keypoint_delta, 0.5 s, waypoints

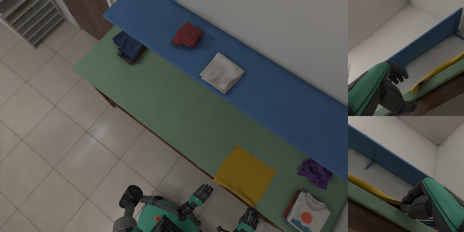R 414 1206 -193, 48 13 87, 6 -99 12, 0, tips 13 42 124, 20 48 125, 4 48 125, -13 47 121, -28 49 109. L 198 1230 -94, 68 16 72, -11 99 -11, 56, tips 15 -11 125, 21 -82 125, 4 -82 125, -13 -83 121, -28 -85 109. Base. Camera 1219, 0 96 27, 100 0 0

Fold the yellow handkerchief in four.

R494495492t504518493i499489495m500496498r500500500l500500500 L500500500500504499501496500t500500500i500500500m500500500r500500500l500500500 B500500500
